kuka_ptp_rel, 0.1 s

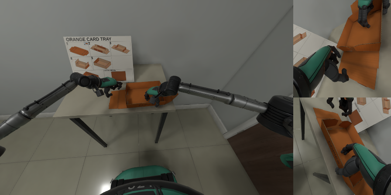R joints 66 48 -78 110 49 -56 29, 493 -89 18, -1 -6 -100, 80 59 -4, 59, tips 16 15 124, 23 89 125, 6 90 125, -10 40 61, -21 39 55. L joints 53 46 -54 94 67 -48 -15, 577 137 39, 14 -5 -99, -65 74 -14, 27, tips 17 -18 106, 16 -76 108, 6 -43 75, -10 -40 66, -21 -39 59. Torso joints 242. Camera 135 -9 490, 64 -8 -76, -10 -99 1

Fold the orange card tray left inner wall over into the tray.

R: GRIP(54.9)
R: SET_little({little_x -0.1, little_y 0.0, little_z 1.4})
L: PTP_REL {A1 -0.14, A2 0.26, A3 0.11, A4 0.00, A5 0.31, A6 0.10, A7 -0.34}
L: GRIP(27.2)
